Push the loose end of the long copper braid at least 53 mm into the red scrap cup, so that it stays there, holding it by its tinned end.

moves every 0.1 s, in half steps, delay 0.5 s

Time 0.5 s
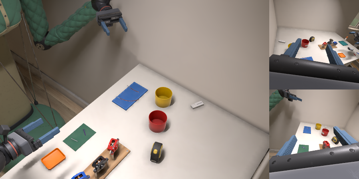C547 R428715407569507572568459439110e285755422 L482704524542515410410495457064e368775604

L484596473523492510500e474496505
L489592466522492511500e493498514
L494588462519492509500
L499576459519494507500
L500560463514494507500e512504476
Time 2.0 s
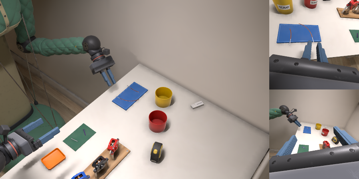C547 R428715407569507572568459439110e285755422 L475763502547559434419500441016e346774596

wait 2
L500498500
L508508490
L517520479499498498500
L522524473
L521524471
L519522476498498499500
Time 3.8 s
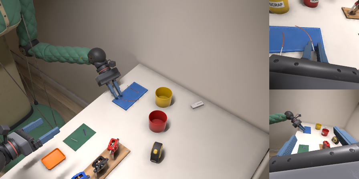C547 R428715407569507572568459439110e285755422 L483772492549557435420500440016e351775589

L501512502
L501514502
hold
hold
L501514502503500503491
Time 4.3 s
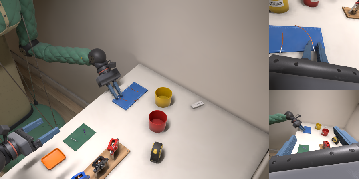C547 R427715407569507572568459439110e285755422 L483773492549557434420500440016e351775589

hold
hold
hold
L500514500502500501495
hold
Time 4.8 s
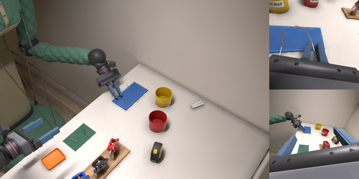C547 R427715407569507572568459439110e285755422 L483773492550556434420500440016e351775590

L498514501
hold
hold
hold
L498502501
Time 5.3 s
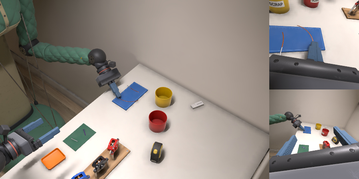C547 R428715407569507572568459439110e285755422 L483773492550556434420500440000e351775590

L498494501
L503492495e508502477
L506494492e510500477
L503502495e509500487
L500506500e505500495
L497504505e503500497
L496504509e502500499
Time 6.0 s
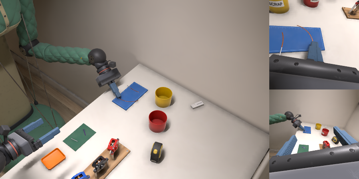C547 R428715407569507572568459439110e285755422 L483773491549557434420500440000e351775589

L495504512e499500504
L492504515
L492504515
L492502515
L495496512
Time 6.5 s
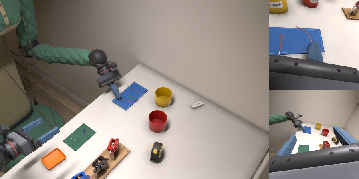C547 R427715407569507572568459439110e285755422 L483773490549557434420500440000e351775587

L496490509502500501516
L494486510
L492490508
L493494506
hold
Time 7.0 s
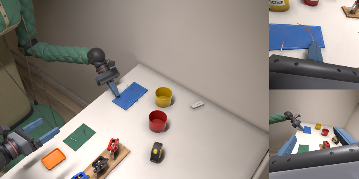C547 R428715407569507572568459439110e285755422 L481773493549557434420500440000e349775590

hold
hold
hold
hold
L509498495498498499500
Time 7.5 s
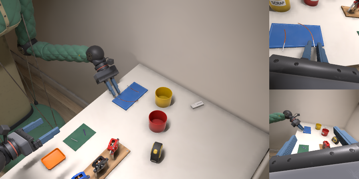C547 R428715407569507572568459439110e285755422 L480771495549558435420500440016e348775591

L517500487497498497500
L519504485497498497500
L516508490497498497500
L511506495495496497500
L504506499
L501502504
L501500510500498500500
L501500518
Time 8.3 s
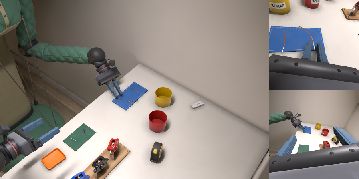C547 R428715407569507572568459439110e285755422 L483772492551556435421501439016e350775588

L500500523500496500500
L500500525
L498500523500498500500
L498500523500496500500
L497500521
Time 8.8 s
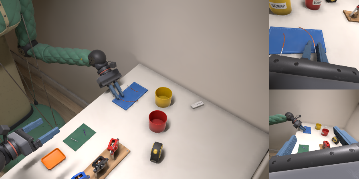C547 R427715407569507572568459439110e285755422 L485773491553554434422500437016e349775587

L494502516
L491502513
L492502508
L497502503501498502500
L501498498
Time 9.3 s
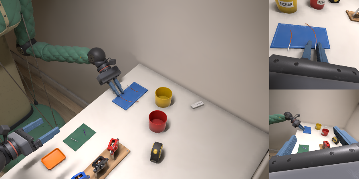C547 R428715407569507572568459439110e285755422 L485773497555553436424500435016e347775590

L503498495
R501498502
hold
L500500500
hold
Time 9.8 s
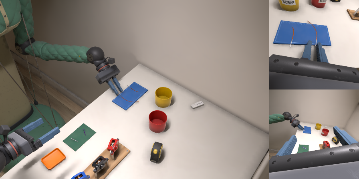C547 R428715407569507572568459439110e285755422 L483774499555554436425500434016e345774591

hold
L498500494
L495500491500502500491
L495500489
hold
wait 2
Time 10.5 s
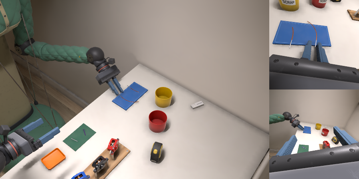C547 R428715407569507572568459439110e285755422 L484774499556554437425500434017e345774590

L502498499498500501495
hold
hold
hold
L500482500
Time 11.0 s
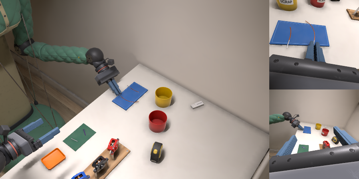C547 R428715407569507572568459439110e285755422 L483774497555554437425500434005e344774590

L502464499500502500506
L503444497499502504500
L505428495498502509500e537504461
L508416492498504515500e557506451
L513410486499506519500e581506445
L522418475498506523500
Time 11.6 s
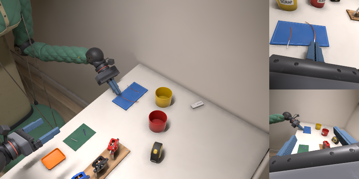C547 R428715407569507572568459439110e285755422 L483773497555554437425500434001e345774589

L532432466498506525500
L540450456499508527500e626492454
L546466448498508530500e637488469
L555476442496508532500e641480477
L556480439496508532500e636472482
